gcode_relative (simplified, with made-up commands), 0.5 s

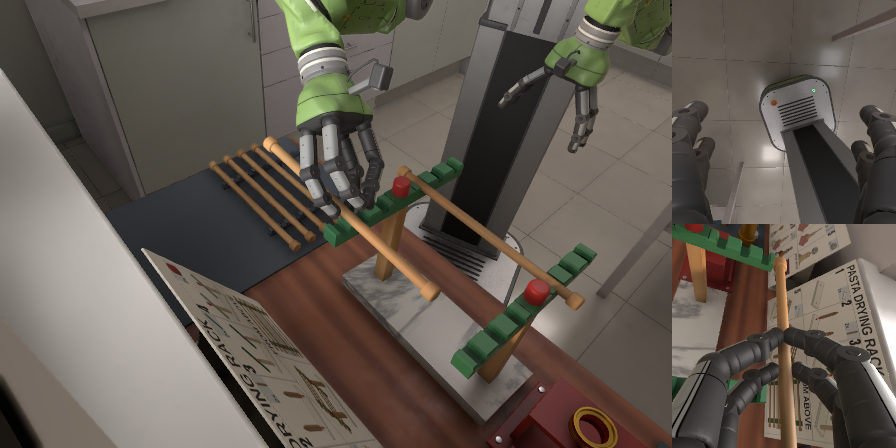R 755 -63 287, 52 57 -63, 85 -30 43, 0, tips 18 -6 146, 18 7 146, -18 13 147, -18 -12 147. L 301 95 213, 7 -12 -99, -30 -95 10, 126, tips 18 74 147, 18 -74 147, -18 -74 147, -18 74 147. Base. Camera 1111 96 652, -62 -31 -72, -50 87 5

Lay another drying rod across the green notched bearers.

T1 G91 G1 X20.3 Y86.9 Z-24.6 A1.4 B-2.2 C-0.2 S0.0
T2 G91 G1 X0.0 Y0.7 Z-0.1
